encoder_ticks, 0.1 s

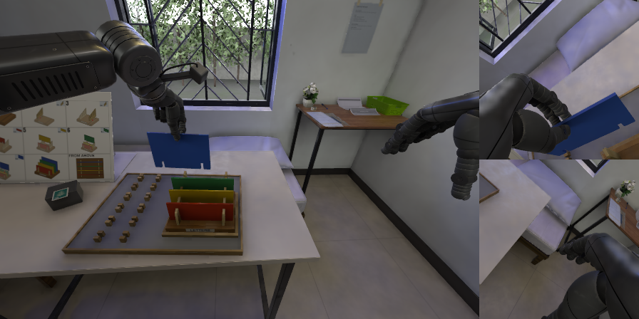R joints 150 73 -86 114 -83 100 -138, 425 -334 277, 0 0 -100, 100 0 0, 96, tips 15 -12 123, 21 106 124, 4 106 125, -13 107 122, -28 104 102. L joints 137 22 -105 72 90 -67 47, 682 88 223, 6 -1 -100, -99 10 -6, 0, tips 15 -40 124, 24 -53 125, 6 -55 125, -10 -43 56, -22 -42 51. Torso joints 125. Base. Camera 223 -13 434, 83 -12 -54, -12 -99 3
3760,2881,1067,3345,1105,3184,473,96,15,-12,123,21,106,124,4,106,125,-13,107,122,-28,104,102,3604,2293,854,2863,3076,1281,2577,0,15,-40,124,24,-53,125,6,-55,125,-10,-43,56,-22,-42,51,125,0,0,2048

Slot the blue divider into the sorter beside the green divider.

3761,2881,1068,3345,1106,3185,473,96,15,-12,123,21,106,124,4,106,125,-13,107,122,-28,104,102,3652,2250,858,2868,3092,1238,2631,0,17,-57,117,22,-45,122,5,-48,121,-10,-43,56,-21,-42,51,124,0,0,2048
